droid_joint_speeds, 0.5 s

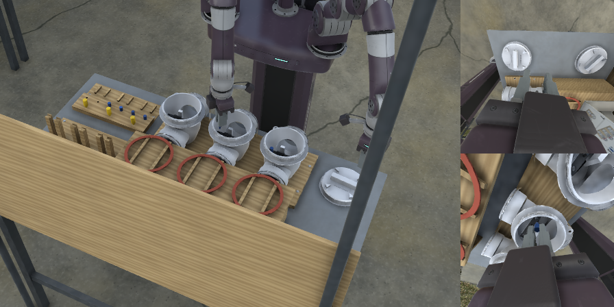R joints -26 14 54 89 0 23 70, 360 -43 189, -1 -1 -100, -70 -71 1, 11. L joints 35 39 -1 103 0 38 45, 408 433 282, 0 0 -100, 99 -17 0, 30. Torso joints 830. Base. Camera 1574 491 1559, -61 -25 -76, -41 91 3

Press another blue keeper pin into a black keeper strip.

[0.01, 0.01, 0.00, 0.00, 0.00, -0.01, -0.01, 1.00, 0.00, 0.00, 0.00, 0.00, 0.00, 0.00, 0.00, 0.68, 0.000, 0.000, 0.000, 0.000]
